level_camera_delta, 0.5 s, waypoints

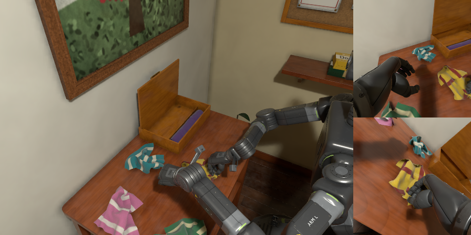R 182 967 795, -1 100 0, -91 -1 41, 0, tips 15 39 124, 21 55 125, 4 51 125, -12 48 122, -28 50 110. L -1 801 637, 20 91 37, 88 0 -47, 37, tips 15 -21 125, 21 -73 125, 4 -72 125, -12 -73 121, -28 -75 109. Camera 982, 0 62 78, 100 0 0

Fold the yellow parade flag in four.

R500462509500499499500t502521491i499490496m500495498l500500500 L499501500t500500500i500500501m500499500r499499501l500500500
